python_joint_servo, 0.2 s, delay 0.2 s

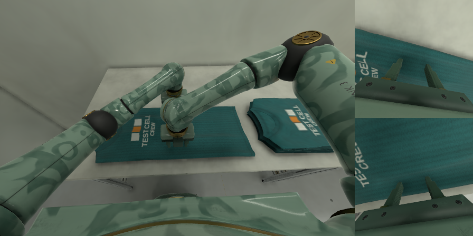R joints 102 10 -116 115 106 -78 126, 338 -14 43, -1 0 -100, 0 -100 0, 59. L joints 65 0 -59 70 94 -128 -78, 518 -9 42, 1 0 -100, 1 -100 0, 59. Torso joints 329. Base. Head -3 54. Camera 142 -4 504, 58 -3 -81, -5 -100 0
right.servo_j([1.788, 0.183, -2.019, 2.007, 1.854, -1.353, 2.202])
right.gripper.move(0.059)
left.servo_j([1.140, -0.005, -1.036, 1.213, 1.639, -2.242, -1.357])
left.gripper.move(0.059)
torso.move(0.329)
base.move(0.000, 0.000, 0.000)
head.move(-0.051, 0.951)

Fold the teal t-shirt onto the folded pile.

right.servo_j([1.789, 0.183, -2.019, 2.008, 1.854, -1.353, 2.202])
left.servo_j([1.141, -0.008, -1.034, 1.204, 1.633, -2.237, -1.366])
